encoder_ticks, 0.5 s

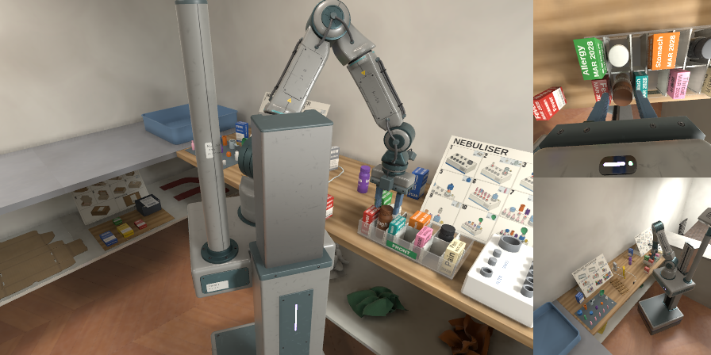R joints 57 31 -47 131 42 33 -76, 17 -367 919, 0 0 -100, -87 -50 1, 47. Torso joints 555. Base. Camera -677 177 1450, 86 -21 -46, -25 -97 -2
2691,2399,1515,3544,2530,2428,1182,47,555,0,0,2048

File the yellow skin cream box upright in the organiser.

2461,2356,1401,3552,2476,2488,1453,47,554,0,0,2048
